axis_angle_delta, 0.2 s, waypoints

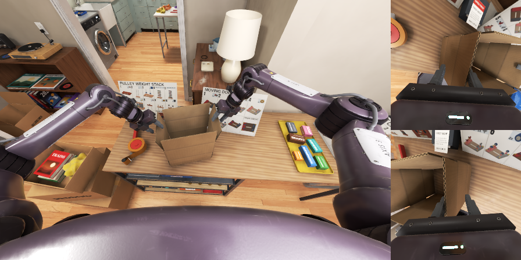R 587 -119 273, 0 40 -92, 22 -90 -39, 45. L 524 201 273, 19 -39 -90, 21 -88 42, 50. Base. Head 0 54. Camera 130 1 810, 58 0 -81, 0 -100 0

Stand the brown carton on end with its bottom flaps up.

right position: 0.1 -0.1 0.2; gripper: 4.5
left position: 0.0 0.0 0.2; rotation: -0.06 1.00 -0.03 0.1; gripper: 5.0
base: 0.0 0.0 0.0
head: -0.2 0.0
